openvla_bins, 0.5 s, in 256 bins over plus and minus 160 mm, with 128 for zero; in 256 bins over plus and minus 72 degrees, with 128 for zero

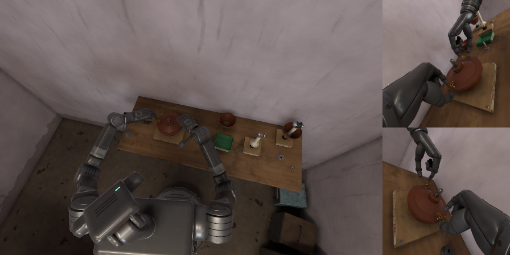R -57 -16 1166, -19 12 97, -57 -82 -1, 16, tips 15 24 124, 15 68 125, 6 43 74, -10 40 66, -21 39 60. L -222 -41 1179, 38 23 90, -82 53 21, 13, tips 15 -26 124, 15 -66 126, 6 -43 74, -10 -40 66, -21 -39 60. Base. Camera 1988, -1 -42 -91

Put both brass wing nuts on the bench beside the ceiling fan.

129 120 136 113 136 116 18 128 132 128 128 124 128 128 128 128 128 128 128 128 128 128 143 115 133 118 103 124 11 128 123 127 129 134 127 128 128 126 128 128 126 128 128 126 128 128 128
